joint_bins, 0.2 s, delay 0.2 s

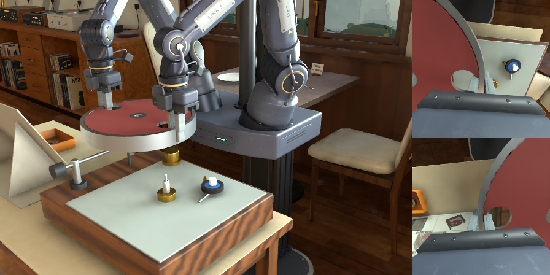R joints -18 26 -4 104 -21 57 27, 438 -144 200, -1 0 -100, 0 100 0, 11. L joints -27 27 -16 104 -15 55 22, 435 143 200, 0 0 -100, 0 100 0, 11. Torso joints 524. Base. Camera 1108 873 593, -68 -64 -37, -68 74 -3

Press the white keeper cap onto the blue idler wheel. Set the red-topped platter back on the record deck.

118 146 131 106 130 135 138 0 146 130 126 115 130 132 106 0 128 128 128 128
